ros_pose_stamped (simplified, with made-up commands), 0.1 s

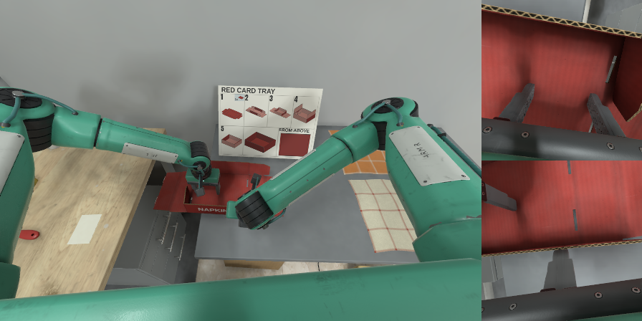R 404 -27 917, 39 12 -91, -9 -98 -17, 0. L 524 96 875, 1 0 -100, 16 99 0, 76. Base. Head -4 50. Camera 129 -6 1526, 64 -5 -77, -8 -100 0
right_pose: {position: {x: 0.4038, y: -0.0266, z: 0.9169}, orientation: {x: -0.977, y: 0.060, z: -0.193, w: 0.074}}
right_gripper: {position: 0.0000}
left_pose: {position: {x: 0.5242, y: 0.0964, z: 0.8750}, orientation: {x: 0.078, y: 0.997, z: -0.001, w: 0.003}}
left_gripper: {position: 0.0758}
base: {forward: 0.0000, left: 0.0000, turn_left: 0.000}
head: {pan: -0.076, tilt: 0.878}

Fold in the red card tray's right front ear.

right_pose: {position: {x: 0.4227, y: -0.0290, z: 0.9122}, orientation: {x: -0.976, y: 0.061, z: -0.196, w: 0.073}}
left_pose: {position: {x: 0.5224, y: 0.0977, z: 0.8661}, orientation: {x: 0.082, y: 0.997, z: -0.001, w: 0.000}}
base: {forward: 0.0001, left: 0.0000, turn_left: 0.000}
